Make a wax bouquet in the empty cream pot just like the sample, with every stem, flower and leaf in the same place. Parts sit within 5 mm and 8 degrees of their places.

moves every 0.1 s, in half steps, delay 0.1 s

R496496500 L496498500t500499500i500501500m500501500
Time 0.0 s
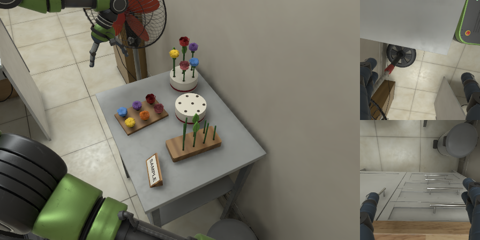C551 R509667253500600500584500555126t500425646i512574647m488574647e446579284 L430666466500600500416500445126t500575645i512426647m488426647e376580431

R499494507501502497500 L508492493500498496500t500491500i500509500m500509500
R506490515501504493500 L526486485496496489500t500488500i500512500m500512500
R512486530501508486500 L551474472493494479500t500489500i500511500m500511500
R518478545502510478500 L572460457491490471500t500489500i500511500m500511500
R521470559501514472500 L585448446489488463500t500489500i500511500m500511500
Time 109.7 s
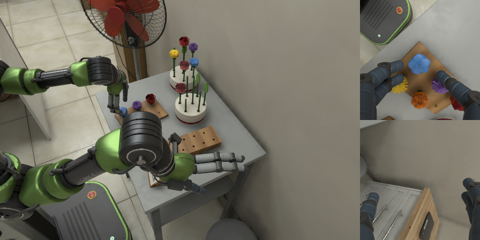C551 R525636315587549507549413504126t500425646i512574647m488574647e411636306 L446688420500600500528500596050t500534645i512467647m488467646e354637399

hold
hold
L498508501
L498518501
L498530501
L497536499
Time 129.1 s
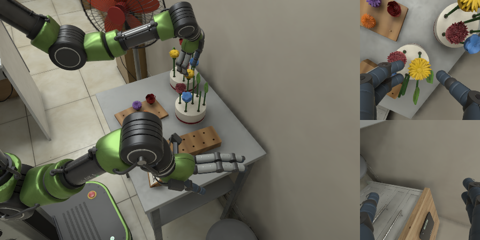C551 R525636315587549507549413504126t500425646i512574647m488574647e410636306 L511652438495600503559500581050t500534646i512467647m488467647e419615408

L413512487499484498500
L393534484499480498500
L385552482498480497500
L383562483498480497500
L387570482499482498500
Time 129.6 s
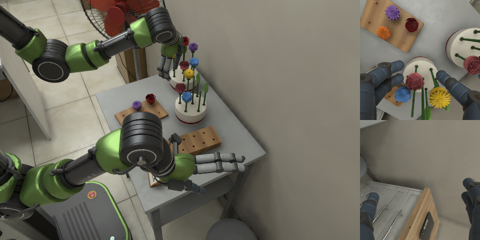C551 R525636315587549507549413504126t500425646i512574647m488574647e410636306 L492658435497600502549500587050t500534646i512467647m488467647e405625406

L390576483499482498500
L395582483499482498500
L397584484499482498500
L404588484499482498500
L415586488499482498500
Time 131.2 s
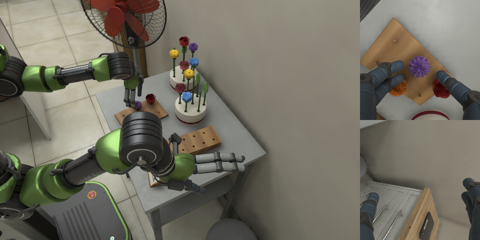C551 R525636315587549507549413504126t500425646i512574647m488574647e411636306 L459690429500600500529500596050t500534646i512467647m488467647e369636400

L498534501
L497530499
L497518499
L497508499499500498500
hold
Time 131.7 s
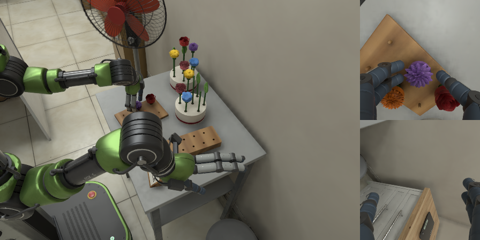C551 R525636315587549507549413504126t500425646i512574647m488574647e411636306 L459697429500600500529500596050t500534646i512467647m488467647e369636400

hold
hold
Lt500495500i500505500m500505500
hold
Lt500495500i500505500m500505500
Lt500494500i500505500m500505500
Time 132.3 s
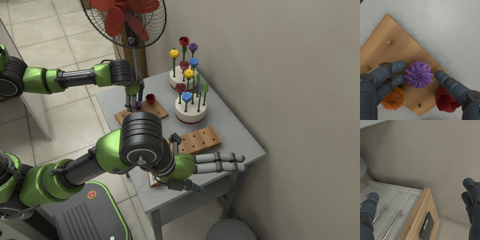C551 R525636315587549507549413504126t500425646i512574647m488574647e411636306 L459697429500600500529500596042t500530646i512471647m488471647e368636400

Lt500494500i500505500m500505500
Lt500494500i500505500m500505500
Lt500494500i500505500m500505500
Lt500498500i500501500m500501500
Lt500495498i500503499m500503499
Lt500494497i500505498m500504498
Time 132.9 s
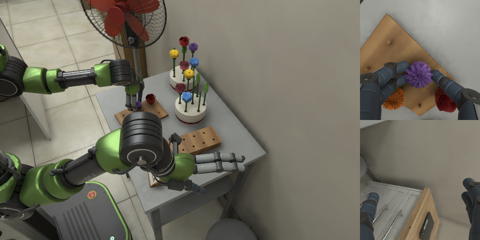C551 R525636315587549507549413504126t500425646i512574647m488574647e411636306 L459697429500600500529500596032t500525646i512476647m488475647e368636400

Lt500493497i500506498m500506498
Lm500506499
Lt500494499
hold
hold
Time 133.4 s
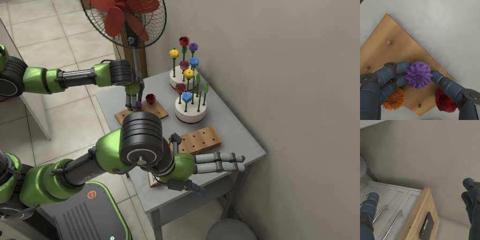C551 R525636315587549507549413504126t500425646i512574647m488574647e411636306 L459697429500600500529500596031t500524645i512476647m488476647e368636400

L500482500
L502464499
L512440498
L522426495
L541408491
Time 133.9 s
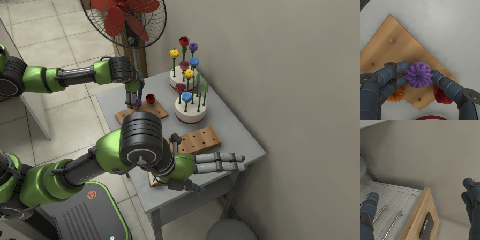C551 R525636315587549507549413504126t500425646i512574647m488574647e411636306 L460690429501600500529500596031t500524645i512476646m488476647e370636400

L556398490
L570392486
L576394485500498500500
L583400484500496500500
L587404484498492501500
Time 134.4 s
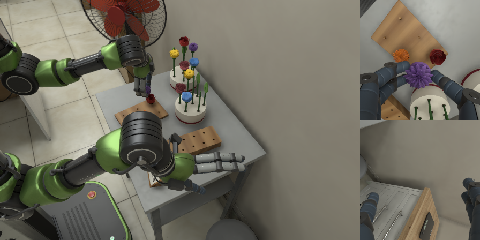C551 R525636315587549507549413504126t500425646i512574647m488574647e411636306 L472671427501600500528500596031t500524645i512476646m488476647e383634401

L593410483498490501500
L599418481498488501500
L607430479500486500500
L612440479500484500500
L618456478500484500500
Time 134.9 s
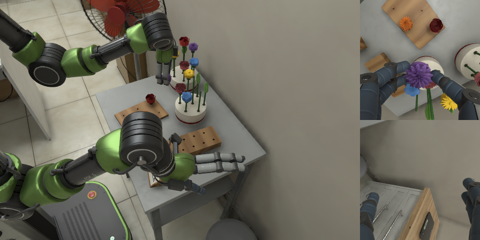C551 R525636315587549507549413504126t500425646i512574647m488574647e411636306 L493653423500600499521501598031t500524645i512476646m488476647e407624402

L620474477499482498500
L620498477499480498500
L609518478499480498500
L581530485499484498500
L550534491499490498500
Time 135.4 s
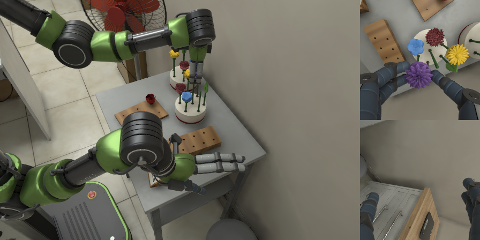C551 R525636315587549507549413504126t500425646i512574647m488574647e410636306 L521650418499600499506501600031t500524645i512476646m488476647e435599400

L520526496
hold
hold
hold
hold
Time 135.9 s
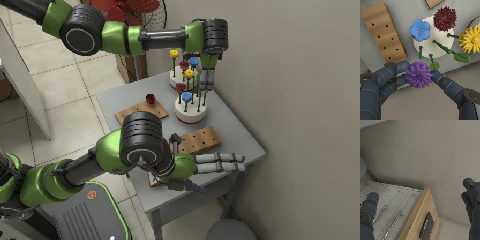C551 R525636315587549507549413504126t500425646i512574647m488574647e410636306 L526654417500600499503501600031t500524645i512476646m488476647e438594400

L490504503499498498500
L483508503
L479510503
L480508502
L486508503
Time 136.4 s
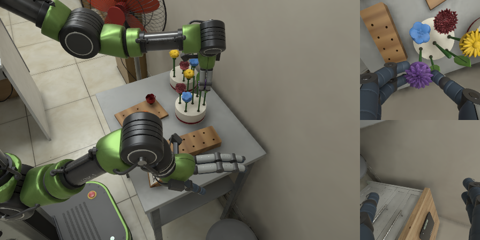C551 R525636315587549507549413504126t500425646i512574647m488574647e410636306 L524655417501600498502502600031t500524645i512476646m488476647e436597400

L492510502
L497510502
L496512500
L496512500
L496514500
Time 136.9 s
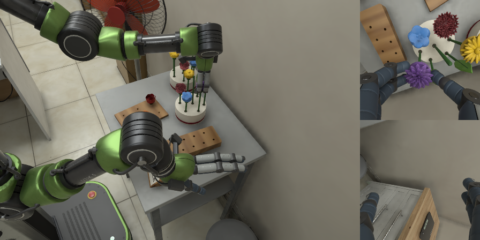C551 R525636315587549507549413504126t500425646i512574647m488574647e410636306 L523658418500600498502502600031t500524645i512476646m488476647e435599400

L493512499
L491510500
L489506501
L494502501
L500498500
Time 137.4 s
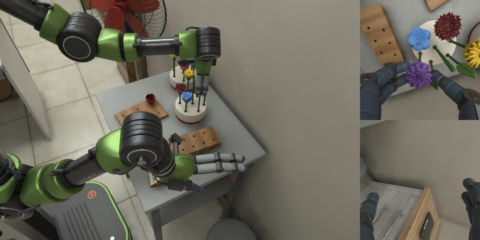C551 R525636315587549507549413504126t500425646i512574647m488574647e410636306 L522660418500600498502502600031t500524645i512476646m488476647e434600400

L506498499
L506498499
hold
hold
hold
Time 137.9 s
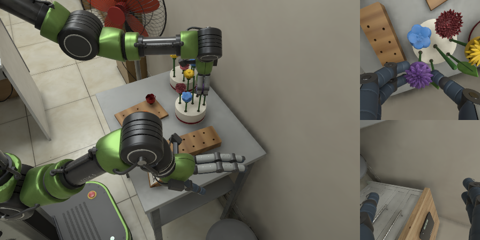C551 R525636315587549507549413504126t500425646i512574647m488574647e410636306 L523660417500600498502502600031t500524645i512476646m488476647e436598400

L497498502t500495499i500504500m500504499
Lt500498500i500501500m500502500
Lt500501500i500499500m500499500
Lt500502500i500498500m500498500
Lt500503500i500497500m500496500
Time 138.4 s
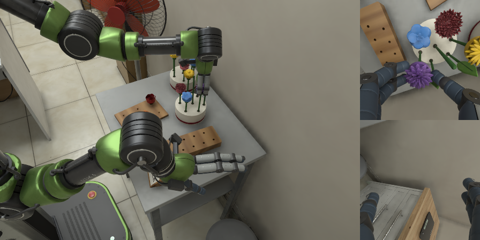C551 R525636315587549507549413504126t500425646i512574647m488574647e410636306 L523660418500600498502502600034t500525646i512475647m488475647e436598400

Lt500504500i500496500m500495500
Lt500508500i500493500m500493500
hold
hold
hold
hold
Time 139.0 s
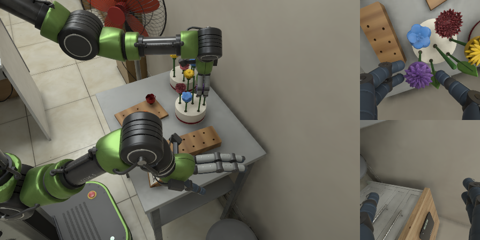C551 R525636315587549507549413504126t500425646i512574647m488574647e410636306 L523660418500600498502502600050t500534646i512467647m488467647e436598400

hold
L498480501
L496460500
L492444502
L482442505
L457450517502502499500
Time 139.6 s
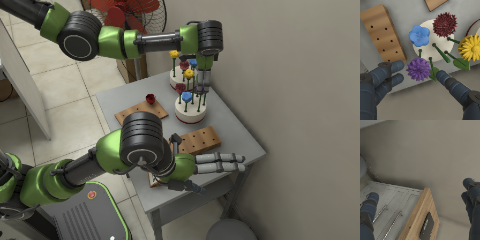C551 R525636315587549507549413504126t500425646i512574647m488574647e410636306 L523654418501600498502502600050t500534646i512467647m488467647e435599400

L427464529502504499500
L398488543502506499500
L383512549501506502500
L377536550501506502500
L380554548501506502500
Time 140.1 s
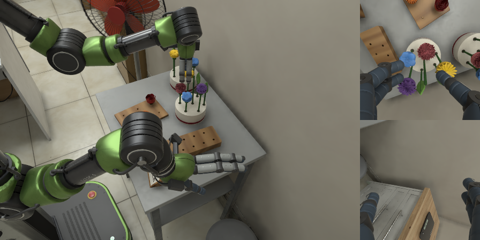C551 R525636315587549507549413504126t500425646i512574647m488574647e410636306 L503651426501600499506501600050t500534646i512467647m488467647e417617403

L390570545501506502500
L398582543
L405594539501504502500
L412602535500504500500
L423608531502504499500
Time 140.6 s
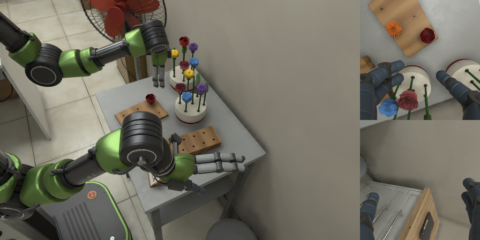C551 R525636315587549507549413504126t500425646i512574647m488574647e411636306 L481669435500600500510500600050t500534646i512467647m488467647e395630404

L437608526502504499500
L457594517
L474572507
L489542501
L494520501
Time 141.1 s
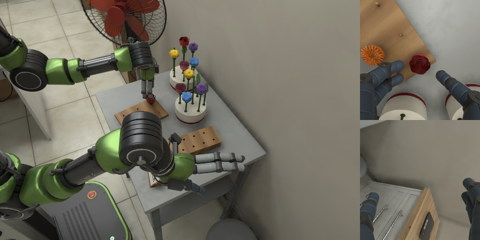C551 R525636315587549507549413504126t500425646i512574647m488574647e411636306 L473687439501600500512500599050t500534646i512467647m488467647e386633404

hold
hold
hold
L499508498
L500518500
L500530500
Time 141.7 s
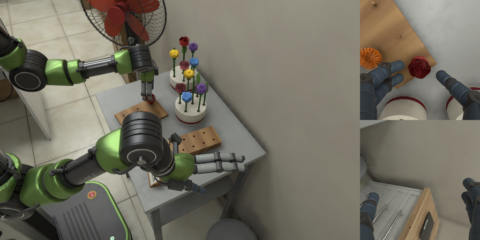C551 R525636315587549507549413504126t500425646i512574647m488574647e411636306 L472689439501600500512500599050t500534646i512467647m488467647e385633404

L500534500
L500534500498500501500
L500528500
L497518499
L497508499
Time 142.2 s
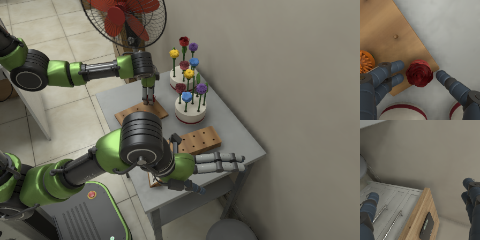C551 R525636315587549507549413504126t500425646i512574647m488574647e411636306 L473696439500600500512500599050t500534646i512467647m488467647e386633404

hold
hold
hold
Lt500495500i500505500m500506500
hold
Lt500495500i500506500
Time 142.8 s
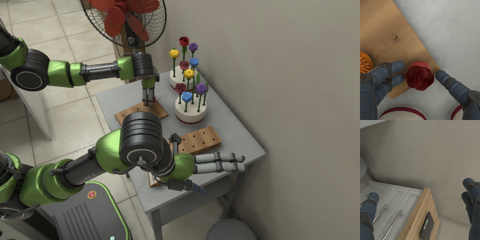C551 R525636315587549507549413504126t500425646i512574647m488574647e411636306 L473697439500600499512501599046t500532646i512469647m488469647e386633404

Lt500494500i500506500m500506500
Lt500494500i500506500m500506500
Lt500494500i500506500m500506500
Lt500499500i500506500m500506500
Lt500497499i500503499m500503499
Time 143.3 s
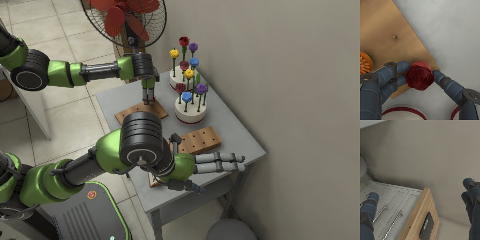C551 R525636315587549507549413504126t500425646i512574647m488574647e411636306 L473697439500600499512501599032t500526646i512476647m488477647e386633404

Lt500493498i500504498m500504498
hold
Lt500492498i500505499m500505499
hold
Li500506499m500506499
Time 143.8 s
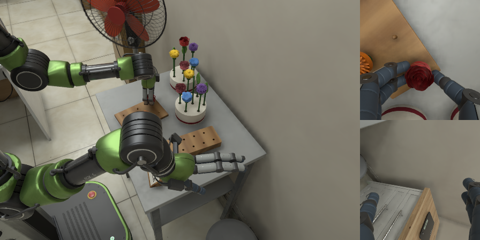C551 R525636315587549507549413504126t500425646i512574647m488574647e411636306 L473697439500600499512501599031t500524645i512476647m488477647e386633404

hold
hold
L498482501
L500464500
L502434499
L505412497
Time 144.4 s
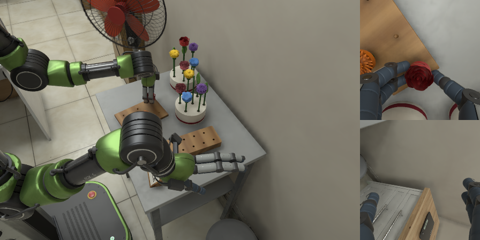C551 R525636315587549507549413504126t500425646i512574647m488574647e411636306 L473693439500600500512500599031t500524645i512476647m488477647e386633404

L518396495
L531388490500502500500
L550390486501504502500
L564394483
L575400479498506501500
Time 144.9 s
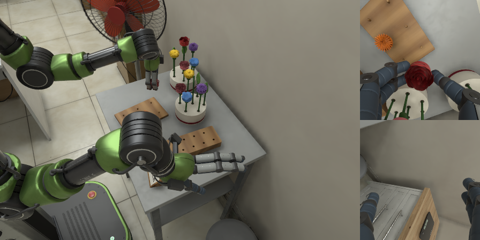C551 R525636315587549507549413504126t500425646i512574647m488574647e411636306 L479671437500600500513500599031t500524645i512476647m488477647e391631405

L583408477
L589414476498506501500
L593420474
L597426473500506500500
L599434472499506498500
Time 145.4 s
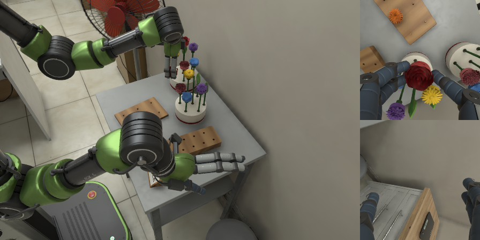C551 R525636315587549507549413504126t500425646i512574647m488574647e411636306 L498653432499600499516501599031t500524645i512476647m488477647e411621405

L597444473
L589454476499504498500
L569474480499504498500
L545490486
L520502496
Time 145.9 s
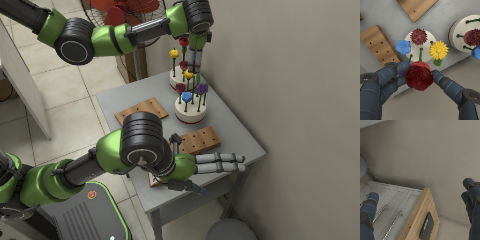C551 R525636315587549507549413504126t500425646i512574647m488574647e410636306 L518643427499600499520502598031t500524645i512476647m488477647e430605404

L506500499
hold
hold
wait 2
L490504503503500501500
L484510504504500503500
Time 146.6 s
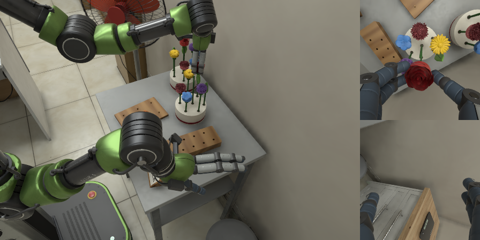C551 R525636315587549507549413504126t500425646i512574647m488574647e410636306 L520644426500600499520502598031t500524645i512476647m488477647e431604404

L482512505505500504500
L482510505505500504500
L488510502
L491510500
L496510500
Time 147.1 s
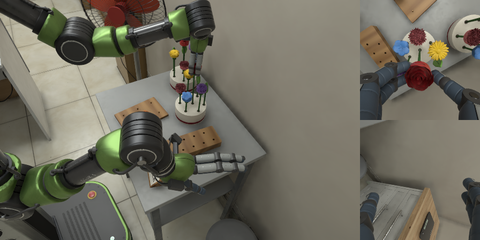C551 R525636315587549507549413504126t500425646i512574647m488574647e410636306 L517646427497600501520499598031t500524645i512476647m488477647e430605403

L498510501
L498514501
L497514499
L495512498
L495510498
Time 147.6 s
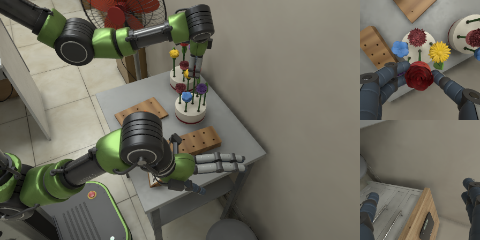C551 R525636315587549507549413504126t500425646i512574647m488574647e410636306 L517649427497600502520499598031t500524645i512476647m488477647e429606403

L498506505
L503502510
hold
L501498506
hold
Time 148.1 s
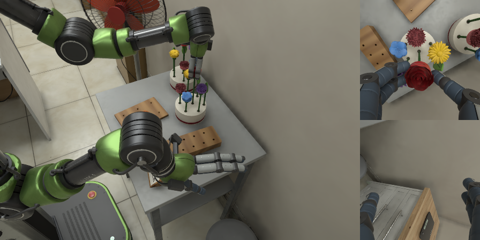C551 R525636315587549507549413504126t500425646i512574647m488574647e410636306 L517650428497600502520499598031t500524645i512476647m488477647e430605404

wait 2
Lt500496499i500505499m500505499
Lt500499500i500502500m500502500
Lt500501500i500499500m500499500
Lt500502500i500498500m500498500
Lt500503500i500496500m500496500
Lt500504500i500495500m500495500
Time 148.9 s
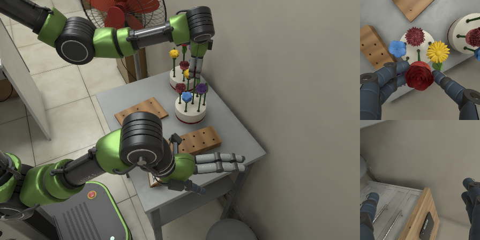C551 R525636315587549507549413504126t500425646i512574647m488574647e410636306 L518650428497600502520499598035t500527646i512474647m488475647e430605404

Lt500507500i500492500m500492500
Li500494499m500494499
hold
Lt500502500
hold
hold
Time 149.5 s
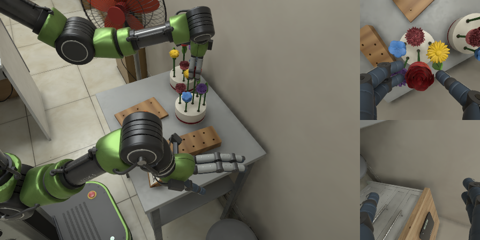C551 R525636315587549507549413504126t500425646i512574647m488574647e410636306 L518650428497600502520499598050t500534646i512467646m488467646e430605404

L497484502
L496468500
L497452499
L499444494
L503442476
L504442454
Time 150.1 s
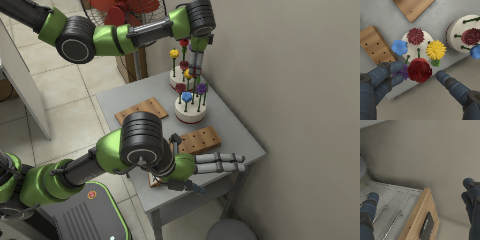C551 R525636315587549507549413504126t500425646i512574647m488574647e410636306 L518643428497600502520499598050t500534646i512467646m488467646e431604403

L510442428
L514440410
L516442402
L516446404
L511454421
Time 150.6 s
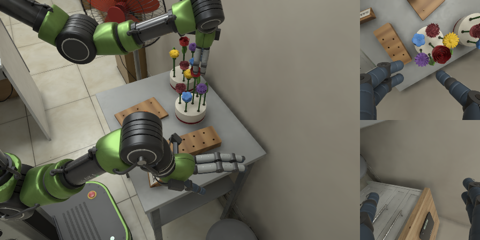C551 R525636315587549507549413504126t500425646i512574647m488574647e410636306 L520632413497600502520499598050t500534646i512467646m488467646e435599397

L506462442
L502476467
hold
hold
hold
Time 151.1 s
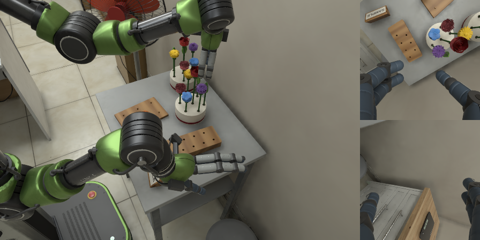C551 R525636315587549507549413504126t500425646i512574647m488574647e410636306 L523625401497600502520499598050t500534646i512467646m488467646e438594391

hold
hold
hold
hold
hold
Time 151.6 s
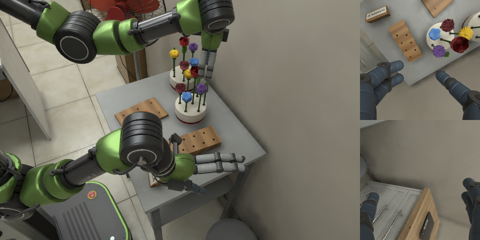C551 R525636315587549507549413504126t500425646i512574647m488574647e410636306 L523625401497600502520499598050t500534646i512467646m488467646e438594391

hold
hold
hold
hold
hold
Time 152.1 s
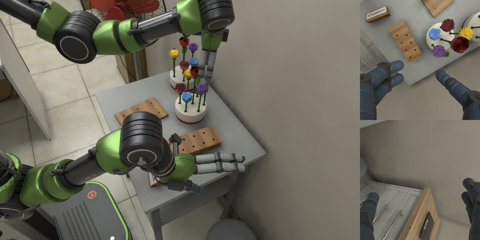C551 R525636315587549507549413504126t500425646i512574647m488574647e410636306 L523625401497600502520499598050t500534646i512467646m488467646e438594391

done
